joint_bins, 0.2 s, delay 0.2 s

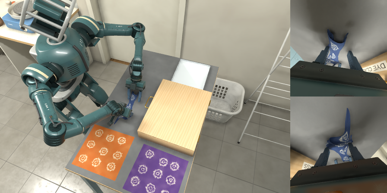R joints 92 42 -113 111 -83 43 -27, 405 -67 16, 0 48 -88, -100 1 0, 60. L joints 71 41 -87 111 -99 59 -19, 406 43 17, 3 -47 -88, 100 5 1, 58. Torso joints 351. Base. Camera 827 -661 1091, -27 55 -79, 92 38 -5

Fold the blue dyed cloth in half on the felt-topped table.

128 128 128 128 128 128 128 147 128 126 128 125 129 128 126 143 128 128 128 128
